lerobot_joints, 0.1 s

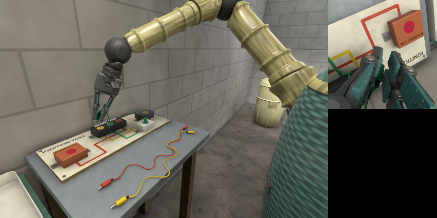R joints 141 23 45 106 -53 -44 108, 756 2 986, 26 25 -93, 73 58 36, 12. Torso joints 474. Camera 315 400 1221, 39 -85 -36, -91 -42 2
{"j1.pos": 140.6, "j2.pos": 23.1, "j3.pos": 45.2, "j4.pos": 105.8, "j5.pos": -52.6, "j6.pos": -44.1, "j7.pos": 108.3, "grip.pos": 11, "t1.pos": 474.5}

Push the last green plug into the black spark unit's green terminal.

{"j1.pos": 142.2, "j2.pos": 21.7, "j3.pos": 43.1, "j4.pos": 105.8, "j5.pos": -58.4, "j6.pos": -47.2, "j7.pos": 100.6, "grip.pos": 0, "t1.pos": 475.1}
